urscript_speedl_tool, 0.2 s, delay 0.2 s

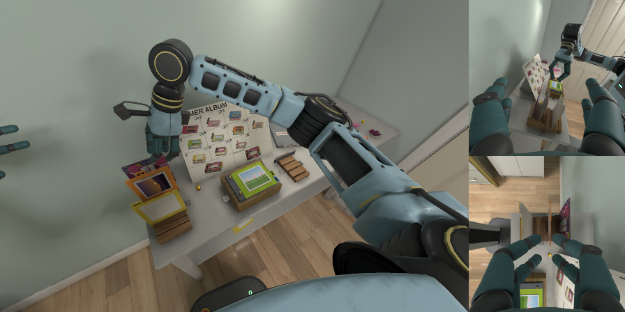R -189 319 290, -37 92 -16, -48 -4 88, 15, tips 19 -16 131, 19 16 131, -19 16 131, -19 -16 131. L -427 227 213, 83 15 53, 55 -26 -79, 112, tips 19 66 131, 19 -66 131, -19 -66 131, -19 66 131. Base. Head -20 49. Camera 590, 0 75 66, 100 0 0

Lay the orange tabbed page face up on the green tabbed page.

speedl(in_tool([0.096, 0.014, 0.071, -0.01, 0.24, 0.00]), a=5) # right
rq_move(217) # right
set_thumb([0.000, 0.000, 0.000]) # right
set_index([0.000, 0.000, 0.000]) # right
set_middle([0.000, 0.000, 0.000]) # right
set_ring([0.000, 0.000, 0.000]) # right
speedl(in_tool([0.000, 0.000, 0.000, 0.00, 0.00, 0.00]), a=5) # left
rq_move(0) # left
set_thumb([0.000, 0.000, 0.000]) # left
set_index([0.000, 0.000, 0.000]) # left
set_middle([0.000, 0.000, 0.000]) # left
set_ring([0.000, 0.000, 0.000]) # left
set_base([0.000, 0.000, 0.00])
set_head([0.00, 0.00])
